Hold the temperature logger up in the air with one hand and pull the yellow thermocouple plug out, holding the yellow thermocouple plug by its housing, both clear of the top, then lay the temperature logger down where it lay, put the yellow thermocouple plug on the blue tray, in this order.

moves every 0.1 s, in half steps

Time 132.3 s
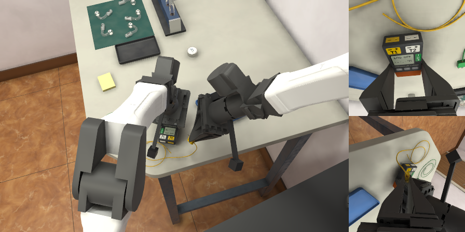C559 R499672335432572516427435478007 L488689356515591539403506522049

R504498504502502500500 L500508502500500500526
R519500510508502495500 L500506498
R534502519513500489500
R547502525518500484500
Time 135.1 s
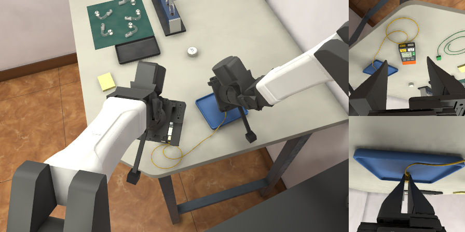C559 R522687374471571564410503456007 L481666332515591539403506522075

R503514494498500498519
R505514491
hold
hold
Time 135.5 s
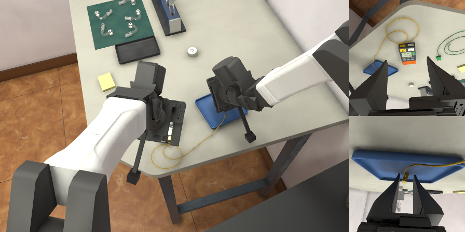C559 R522687374470570565410503456026 L481666332515591539403506522075

R507510493
R505492491
R507470491498500496540
R505444489500500498540
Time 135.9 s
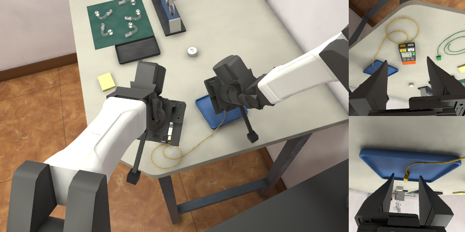C559 R523684372472572563411504455058 L481666332515591539403506522075

R503426490500500500528
R504416483
R506416477502500502500
R508430477
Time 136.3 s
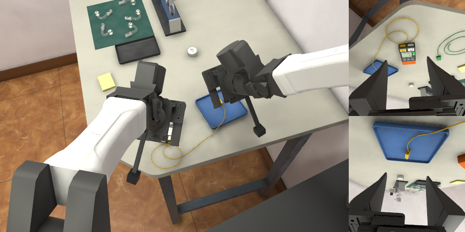C559 R524669369471571564411504455075 L481666332515591539403506522075

R506448483
R505470491
hold
hold
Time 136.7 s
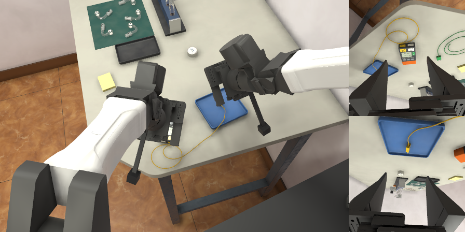C559 R525664367471572563411504455075 L481666332515591539403506522075

hold
hold
hold
hold
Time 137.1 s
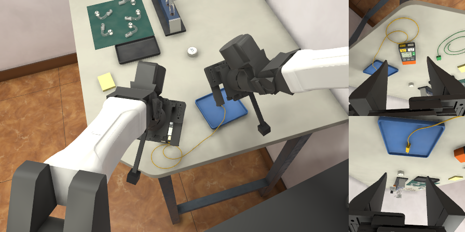C559 R525664367471572563411504455075 L481666332515591539403506522075

hold
hold
hold
hold
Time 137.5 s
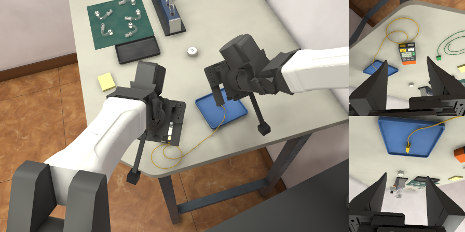C559 R525664367471572563411504455075 L481666332515591539403506522075

done
